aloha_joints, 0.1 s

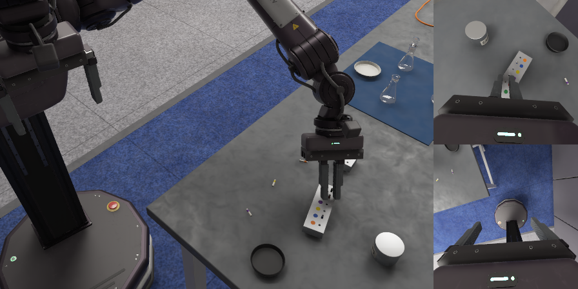R joints 148 3 -102 89 -84 58 173, 373 51 294, 0 0 -100, 0 -100 0, 110. L joints -47 121 17 79 -20 32 91, 614 452 36, 48 -31 -82, -54 -84 0, 14. Torso joints 639. Camera 896 -31 715, -56 40 -72, 58 81 0
[-0.825, 2.110, 0.299, 1.383, -0.345, 0.551, 1.582, 0.12, 2.584, 0.047, -1.785, 1.550, -1.464, 1.012, 3.014, 1.00, 0.639]

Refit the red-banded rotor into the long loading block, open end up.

[-0.806, 2.111, 0.295, 1.386, -0.357, 0.557, 1.582, 0.12, 2.584, 0.048, -1.785, 1.551, -1.464, 1.012, 3.014, 1.00, 0.639]
